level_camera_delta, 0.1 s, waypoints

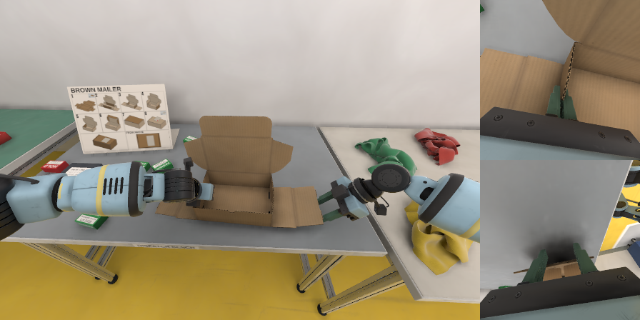R 254 479 291, -57 82 6, -11 -1 -99, 50. L -128 495 370, 11 84 53, 99 -5 -12, 3. Base. Head 0 42. Camera 519, 0 67 74, 100 0 0

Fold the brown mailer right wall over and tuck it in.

R450440510509482481500 L502502500501500504499 B500500500 E497499
